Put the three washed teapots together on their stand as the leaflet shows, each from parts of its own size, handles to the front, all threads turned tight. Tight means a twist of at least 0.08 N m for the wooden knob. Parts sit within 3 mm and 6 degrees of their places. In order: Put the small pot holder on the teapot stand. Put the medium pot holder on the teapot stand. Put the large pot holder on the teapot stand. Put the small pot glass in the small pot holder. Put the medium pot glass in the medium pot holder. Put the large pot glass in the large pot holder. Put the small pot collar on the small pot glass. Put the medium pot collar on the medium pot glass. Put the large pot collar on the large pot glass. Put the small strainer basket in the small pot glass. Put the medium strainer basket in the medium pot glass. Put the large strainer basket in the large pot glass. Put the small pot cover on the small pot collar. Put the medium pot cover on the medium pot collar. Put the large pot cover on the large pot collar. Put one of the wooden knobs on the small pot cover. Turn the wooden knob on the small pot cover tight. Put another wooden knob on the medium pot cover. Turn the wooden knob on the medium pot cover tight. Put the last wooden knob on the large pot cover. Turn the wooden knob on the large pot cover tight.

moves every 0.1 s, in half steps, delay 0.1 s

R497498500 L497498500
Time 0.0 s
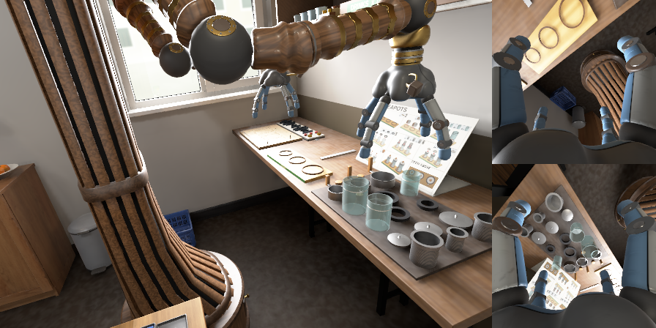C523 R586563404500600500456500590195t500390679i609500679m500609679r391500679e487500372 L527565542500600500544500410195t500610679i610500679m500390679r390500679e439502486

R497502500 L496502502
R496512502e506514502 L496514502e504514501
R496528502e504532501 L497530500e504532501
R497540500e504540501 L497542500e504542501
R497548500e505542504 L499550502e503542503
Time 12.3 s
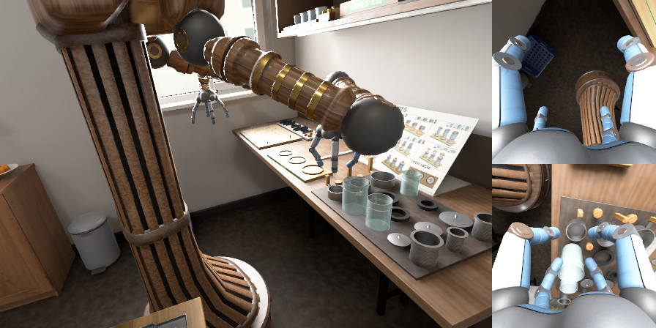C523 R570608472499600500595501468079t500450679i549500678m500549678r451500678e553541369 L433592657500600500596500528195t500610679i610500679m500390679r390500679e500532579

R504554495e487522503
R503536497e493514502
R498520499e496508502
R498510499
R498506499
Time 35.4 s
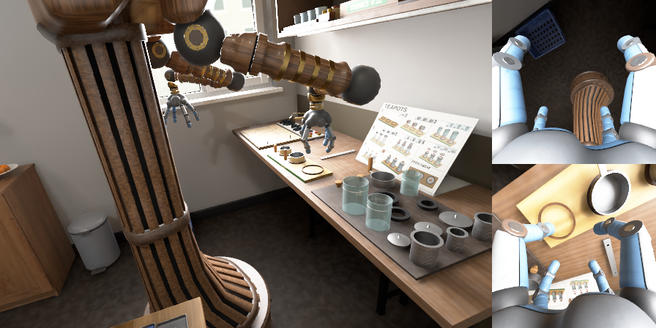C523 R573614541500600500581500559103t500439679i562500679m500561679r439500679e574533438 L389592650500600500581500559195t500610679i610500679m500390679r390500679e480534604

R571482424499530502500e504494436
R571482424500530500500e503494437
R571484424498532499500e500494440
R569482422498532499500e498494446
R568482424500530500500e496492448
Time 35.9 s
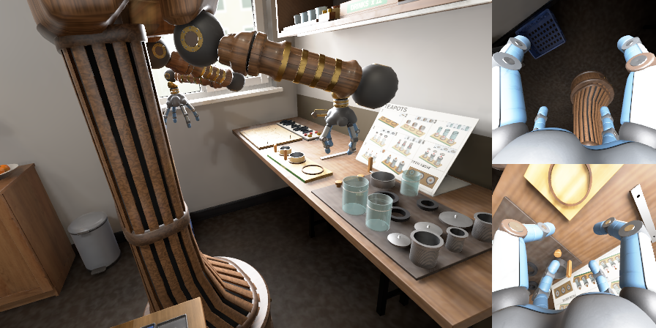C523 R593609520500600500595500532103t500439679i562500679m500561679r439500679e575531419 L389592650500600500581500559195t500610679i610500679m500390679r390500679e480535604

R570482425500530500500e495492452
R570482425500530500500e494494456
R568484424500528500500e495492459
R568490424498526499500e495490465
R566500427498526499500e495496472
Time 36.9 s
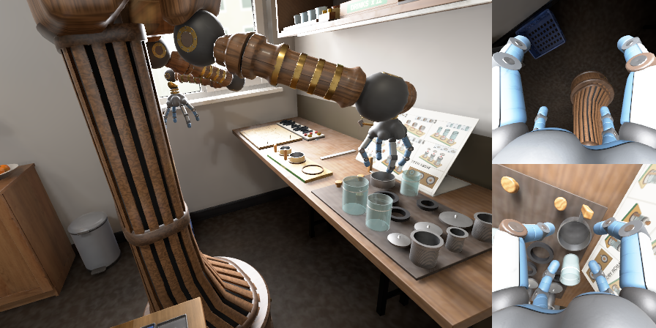C523 R624620488499600499599501484103t500439679i562500679m500561679r439500679e570534399 L389592650500600500581500559195t500610679i610500679m500390679r390500679e480534604

R497530500e495516512
R496516499e500508510
R497508500
R498504499
hold
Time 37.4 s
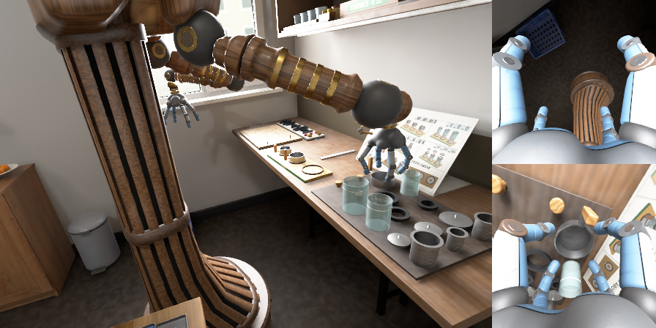C523 R623627488500600499599500483103t500439679i562500679m500561679r439500679e569538400 L389592650500600500581500559195t500610679i610500679m500390679r390500679e480534604

hold
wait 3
R499498502
hold
R497498500
hold
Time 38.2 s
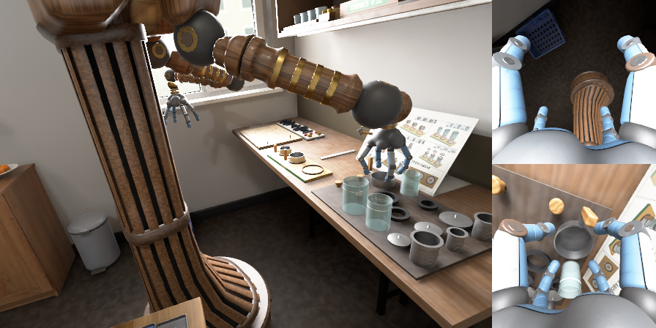C523 R623627488500600499599500483103t500439679i562500679m500561679r439500679e569538401 L389592650500600500581500559195t500610679i610500679m500390679r390500679e480534604

hold
R498512499
R498524499502500501500
R497526497
R497522497
R498516499
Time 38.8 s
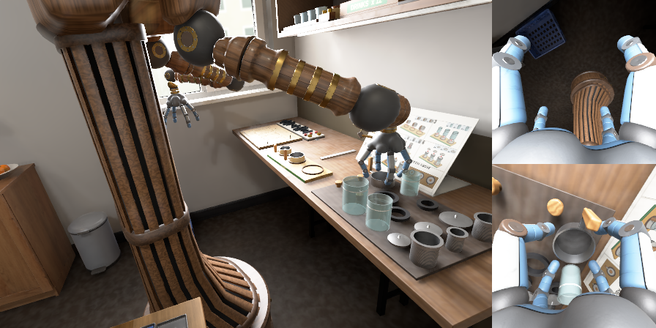C523 R623631488499600500599501483103t500439679i562500679m500561679r439500679e568541401 L389592650500600500581500559195t500610679i610500679m500390679r390500679e480534604

R498508499t500502500i497500500m500497500r503500500
R498504499t500508500i492500500m500491500r509500500
R498504499t500511500i488500500m500488500r512500500
Rt500507500i493500500m500494500r506500500
Rt500504499i494500498m500493498r506500498
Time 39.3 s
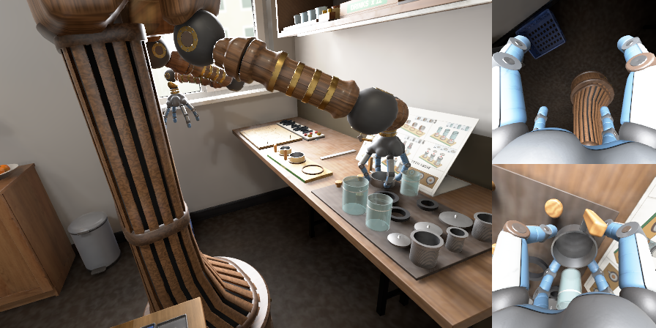C523 R623634487499600500599500483088t500446679i555500679m500554679r446500679e567542402 L389592650500600500581500559195t500610679i610500679m500390679r390500679e480534604

Rt500508497i486500496m500485495r514500495
Rt500514495i478500493m500477492r522500492
Rr521501493
Rt500514496
R497494500
R492470504501496498500r520500494e508484499
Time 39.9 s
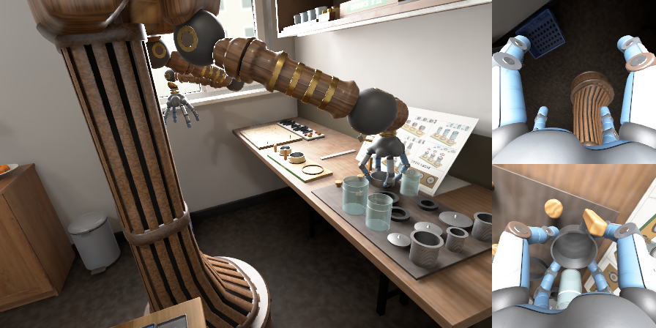C523 R623635488499600500599500483083t500448678i552500678m501551678r450500678e567542402 L389592650500600500581500559195t500610679i610500679m500390679r390500679e480534604

R484448510501490498500e512474495
R468446520500478500500e513476500
R453458531500468500500e511482509
R451468534500466500500e510486513
R451480534502466501500e510490519
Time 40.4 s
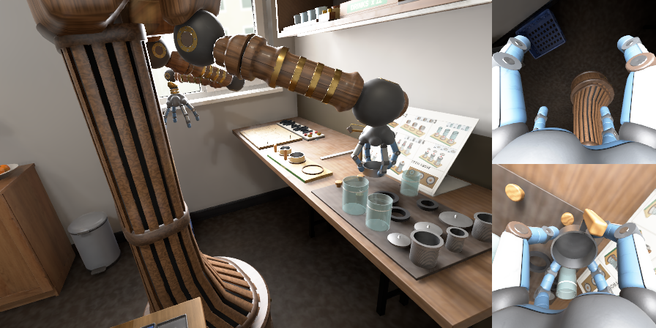C523 R615623493501600500600499503083t500448678i552500678m501551678r450500678e569537400 L389591650500600500581500559195t500610679i610500679m500390679r390500679e480534604

R452486533500464503500
R455488533500464500500
R457490530500464500500
R457492527502466501500
R456494528502466501500
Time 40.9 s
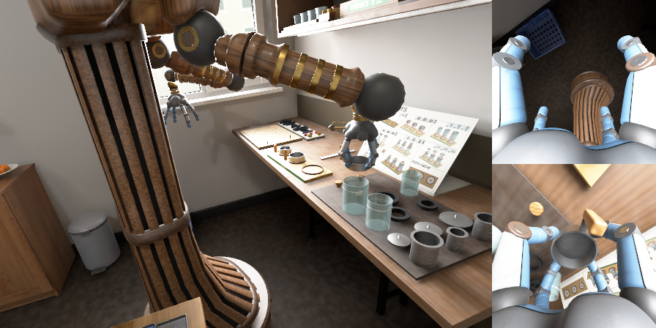C523 R603620503501600500593499537083t500448678i552500678m501551678r450500678e571535403 L389592650500600500581500559195t500610679i610500679m500390679r390500679e480534604

R457496530500464500500e510490526
R459496528499466502500e511488527
R460496527500466503500e510492526
R460496529502464501500
R459496528500466500500
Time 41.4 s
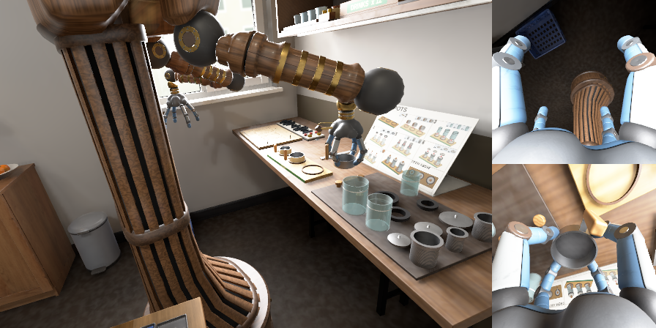C523 R591620511500600500575500566083t500448678i552500678m501551678r450500678e573533408 L389592650500600500581500559195t500610679i610500679m500390679r390500679e480535604

R457498527500466500500
R457498530502464501500
R457500530502464501500e506492534
R455500530500466500500
R453500531500466500500
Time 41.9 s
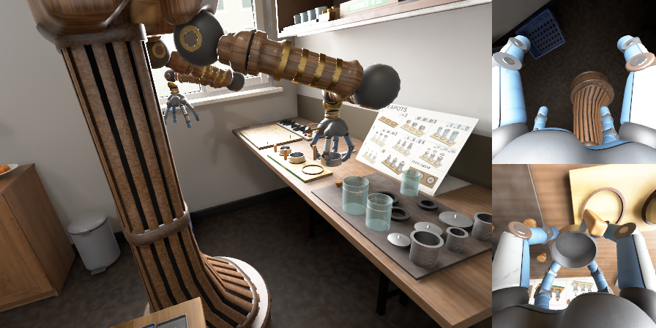C523 R580620520500600500548500588083t500448678i552500678m501551678r450500678e575531415 L389592650500600500581500559195t500610679i610500679m500390679r390500679e480534604

R449504533502464501500
R447508536502466501500
R445514538500468500500e502502551
R455524530500476500500e499506546
R471530520500486500500
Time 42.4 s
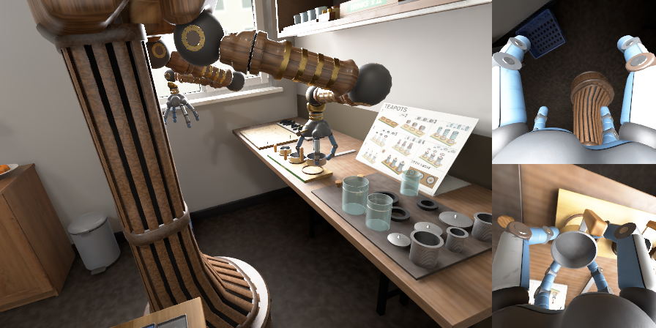C523 R566623530500600500518500598083t500448678i552500678m501551678r450500678e576531427 L388592650500600500581500559195t500610679i610500679m500390679r390500679e480535604

R485526509502494501500
R494516501
R501508496
R500504497
R500502497
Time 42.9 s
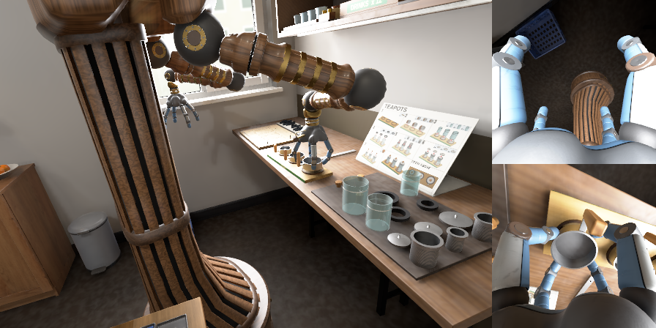C523 R563629532499600501513500599083t500448678i552500678m501551678r450500678e574534430 L389592650500600500581500559195t500610679i610500679m500390679r390500679e480534604

hold
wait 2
Ri478501493m499479494r520499495
hold
hold
R498498496
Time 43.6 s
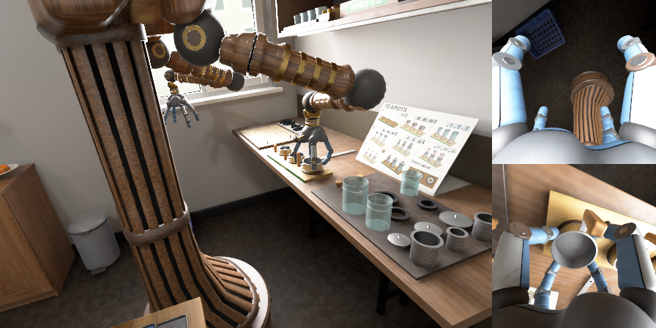C523 R563629532499600501514500599083t500448678i552500678m500551678r449499678e574535430 L388592650500600500581500559195t500610679i610500679m500390679r390500679e480534604

hold
R500498497
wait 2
R498502499498500499500
R500506500
R500508500m501479494r520501494
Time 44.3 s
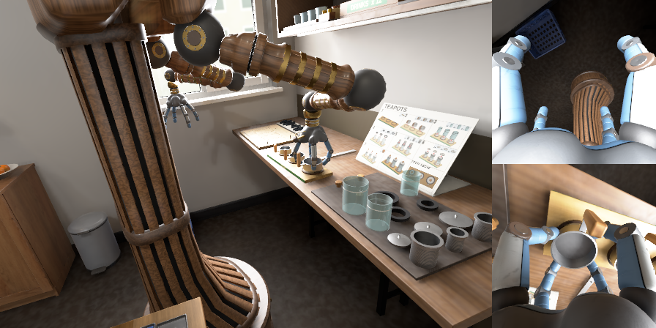C523 R563630532499600500514500599083t500448678i552500678m500551678r449499679e574535431 L388592650500600500581500559195t500610679i610500679m500390679r390500679e480534604

R500508497
R498508496
R500508497501500498500
R500506497
R498504499
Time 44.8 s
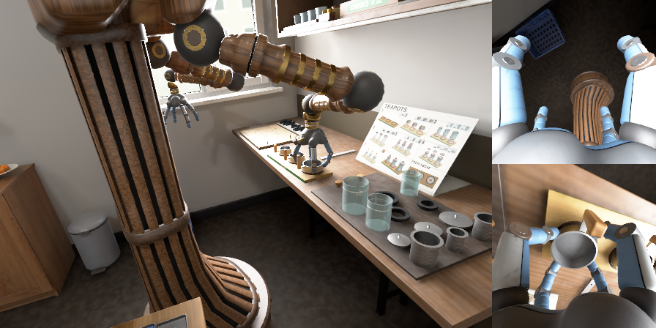C523 R563632532500600500513500599083t500448678i552500678m500551678r449499678e573536431 L388592650500600500581500559195t500610679i610500679m500390679r390500679e480534604

R498502499
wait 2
R500502497500500500500t500507498i489500497m500489497r511500497
R500500497t500501500i499500500m500499500r501500500
Rt500499500i501500500m500501500r499500500
Rt500499500i501500500m500501500r498500500
Rt500498500i501500500m500502500r498500500
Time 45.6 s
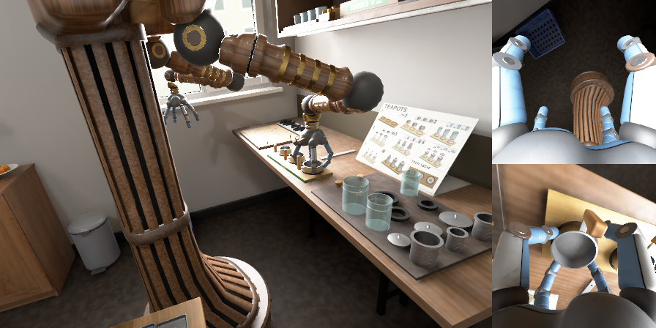C523 R563633532500600500514500599087t500447678i554500678m500553679r448499679e573536431 L388592650500600500581500559195t500610679i610500679m500390679r390500679e480534604

Rt500497500i502500500m500502500r498500500
Rt500492500i508500500m500508500r492500500
Rt500494500i507500500
hold
R497490497t500503500i496500500m500495500r505501500
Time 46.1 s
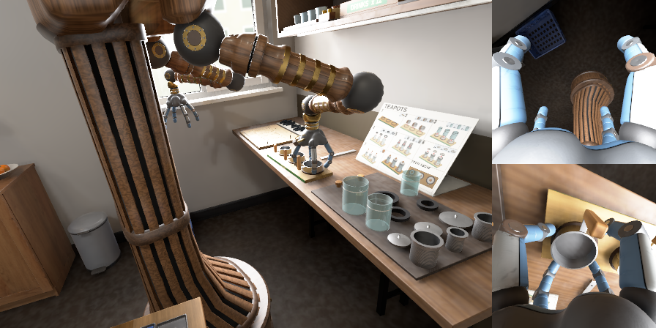C523 R563633532500600500514500599101t500439678i561500678m500560679r440499679e573536431 L388592650500600500581500559195t500610679i610500679m500390679r390500679e480534604

R498464499t500509500i490500500m500488500r512501500e509478502
R501434496t500511500i489500500m500488500r512500500e515464497
R508410491500502500500t500511500i489500500m500495500r505500500e518456491
R516400484500504500500t500504501i496500501m500495500r505500500e517454483
R530406470500506500500t500503500i496500500m500496500e516452469
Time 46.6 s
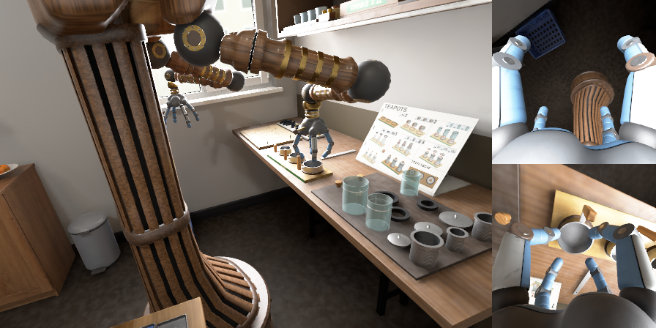C523 R564617531501600500515500599077t500452678i548500678m500550679r451500679e576529429 L388592650500600500581500559195t500610679i610500679m500390679r390500679e480535604

R545422455499506502500i496500499m500495499r505500499e513454453
R563446440499508502500t500508498i488500497m500488497r512500497
R574472429499508502500t500502499i497500499m500497499r503500499
R580490426500508500500t500505499i493500498m500493498r507500498e495488434
R580498426500510500500t500497502i505500502m500506502r494500502e493490437
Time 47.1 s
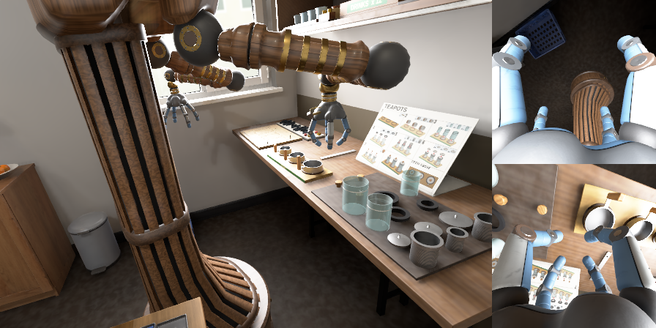C523 R580602516500600500521500598063t500457677i541500677m500540677r460500677e578519414 L388592650500600500581500559195t500610679i610500679m500390679r390500679e480534604

R577500426500510500500e490492443
R577500426500508500500t500496501i506500502e489494447
R578502424500508500500e490492453
R578502424498510499500
R577500426498510499500
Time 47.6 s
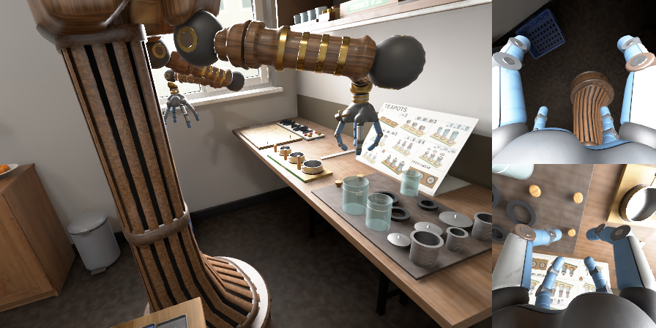C523 R603602496500600500530500595072t500454679i545500679m500545679r455500679e576517397 L389592650500600500581500559195t500610679i610500679m500390679r390500679e480535604

R577498426500508500500e491494470
R578500427500508500500e494492476
R577500426498508499500e492494478
R576506428500508497500e494498485
R573514431500508497500e495504491
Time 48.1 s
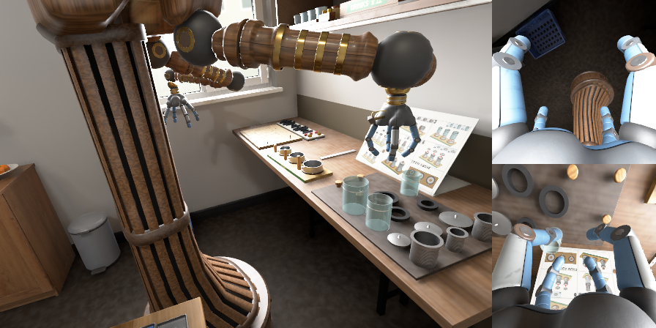C523 R625603475499600500537500593072t500454679i546500679m500546679r455500679e572515387 L389592650500600500581500559195t500610679i610500679m500390679r390500679e480534604

R560530443e497514500
R542540459
R519536480498502499500
R504526495
R496518502
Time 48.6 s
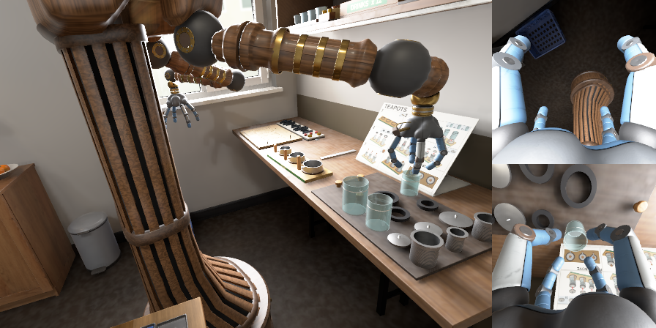C523 R637612463499600500541500591072t500454679i546500679m500546679r455500679e571518386 L389591649500600500581500559195t500610679i610500679m500390679r390500679e480535604

R496508502
R497502500
R497502500
hold
hold
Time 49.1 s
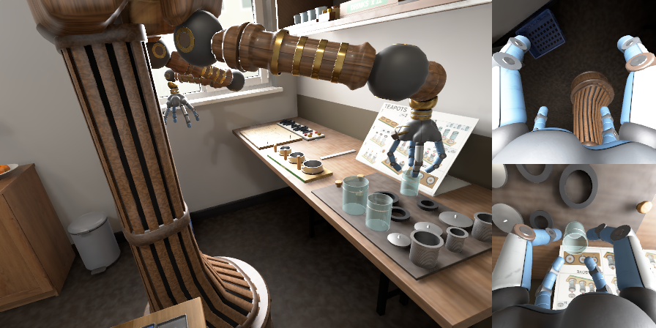C523 R637614464500600500541500591072t500454679i546500679m500546679r455500679e571520386 L389592649500600500581500559195t500610679i610500679m500390679r390500679e480535604

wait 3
R497496500
hold
R497498500
hold
R497498500
R497500500
R497514500
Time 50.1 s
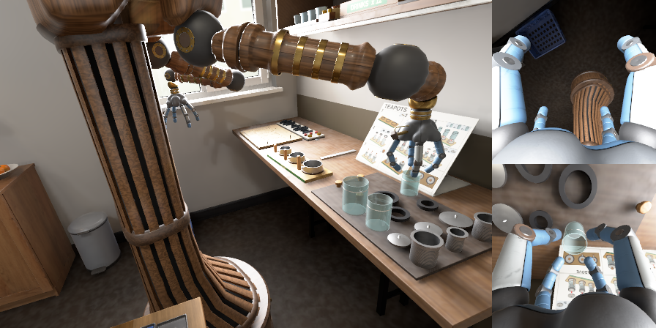C523 R637614464500600500541500591072t500454679i546500679m500546679r455500679e571520386 L389592649500600500581500559195t500610679i610500679m500390679r390500679e480535604

R497526500
R497528500501500498500
R498524499e501512511
R498516499e501504508
R498510499t500503500i497500500m500497500r503500500
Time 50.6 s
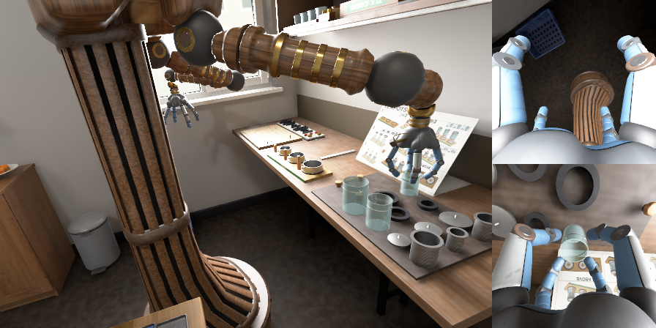C523 R637621464500600500541500591072t500454679i546500679m500546679r455500679e570523387 L389591650500600500581500559195t500610679i610500679m500390679r390500679e480534604

R498506499t500509500i491500500m500491500r509500500
R497502500t500512500i488500500m500488500r512500500
R497500500t500502500i498500500m500498500r502500500
Rt500505498i492500497m500492497r508500497
Rt500510495i485500493m500484493r516500493
Rt500515493i478500490m500477490r523500490
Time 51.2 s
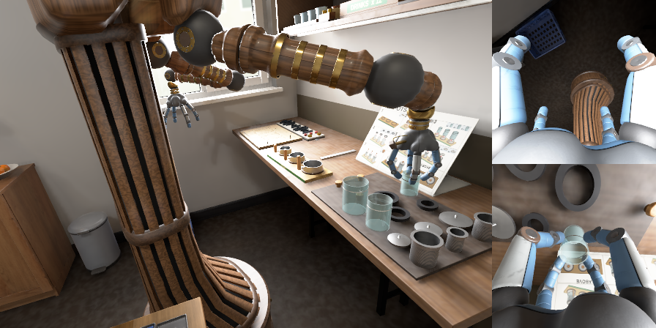C523 R637622464500600500541500591055t500463679i537500679m500537679r463500679e570524388 L389592650500600500581500559195t500610679i610500679m500390679r390500679e480534604

R498498499t500514494m500479491
Rr521500491
R496492502
R487470513
R476452529502500501500
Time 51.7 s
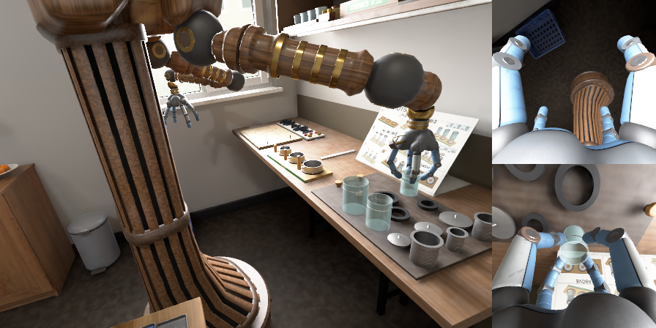C523 R636622465500600500541500591051t500464678i536500678m500535678r465500678e570524388 L389592649500600500581500559195t500610679i610500679m500390679r390500679e480534604

R457452555e513482519
R442462577e516486531
R434474586e515496538
R433482587e516502547
R434486586e516504552
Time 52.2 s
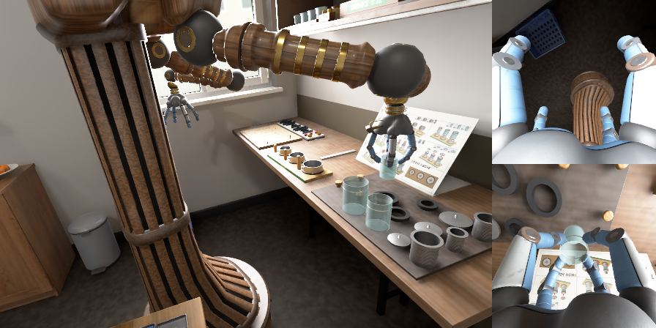C523 R623612483500600501541499591051t500464678i536500678m500535678r465500678e573520392 L389592650500600500581500559195t500610679i610500679m500390679r390500679e480534604

R434486586e515504557
R433488584e514506561
R431488586e513506566
R433490584e512506570
R433490584e510506573
